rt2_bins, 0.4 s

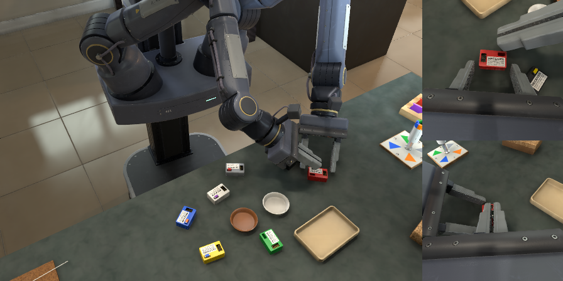R 576 147 61, 47 68 -57, 82 -57 0, 3. L 559 178 17, 60 -42 -68, -57 -82 0, 60. Camera 987 -296 696, -64 28 -71, 41 91 -1

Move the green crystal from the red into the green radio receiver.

0 134 113 142 128 128 111 255 128 124 150 128 128 116 116
